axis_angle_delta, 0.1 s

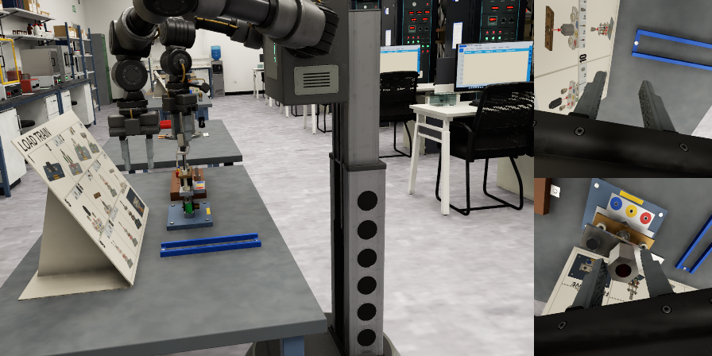R 403 4 1009, 0 0 -100, -59 81 0, 42. L 500 264 991, 0 0 -100, -100 2 0, 42. Base. Camera 351 1436 1242, -13 -96 -25, -99 14 -5

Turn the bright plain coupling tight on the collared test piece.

right position: 0.0 0.0 0.0; rotation: 0.00 0.00 1.00 2.5
left position: 0.0 0.0 0.0
base: 0.0 0.0 0.0
